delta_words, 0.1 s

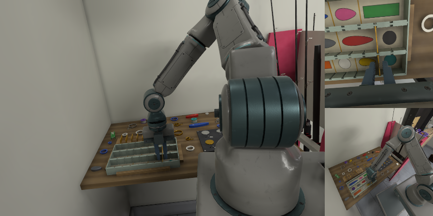R -57 446 672, 0 100 0, 100 0 1, 16. Base. Camera 485, -4 35 93, 99 12 0

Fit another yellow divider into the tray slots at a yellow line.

R left 1 up 17 away 5 B500500500
